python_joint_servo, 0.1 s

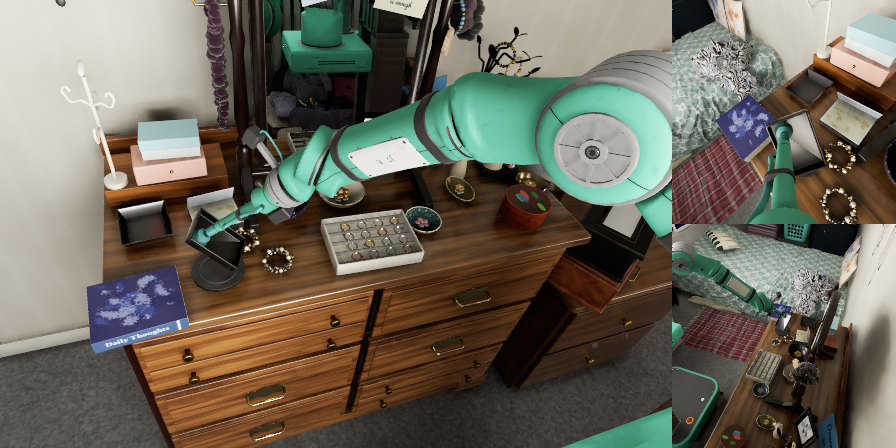R joints 64 19 45 68 62 31 82, 504 -612 110, 63 -33 -71, -51 -86 -6, 0. Torso joints 539. Camera 505 -9 739, -28 -65 -71, -95 31 9
arm.servo_j([1.112, 0.333, 0.780, 1.184, 1.089, 0.534, 1.424])
arm.gripper.move(0.000)
torso.move(0.539)

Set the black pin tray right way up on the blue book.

arm.servo_j([1.060, 0.459, 0.582, 1.221, 0.768, 0.562, 1.699])
